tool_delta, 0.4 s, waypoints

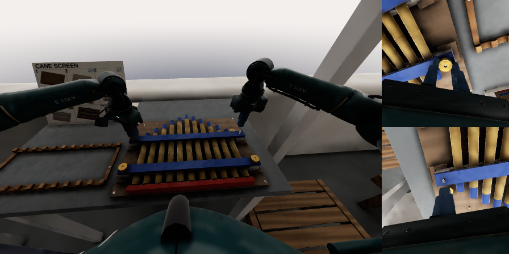R 206 337 398, -1 100 0, -99 -1 -13, 0. L -228 362 353, 0 100 -1, -87 0 49, 26. Base. Head -4 42. Camera 429, 0 67 74, 100 0 0

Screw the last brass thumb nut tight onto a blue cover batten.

R476502501500500540533 L500500501500500501474 B500500500
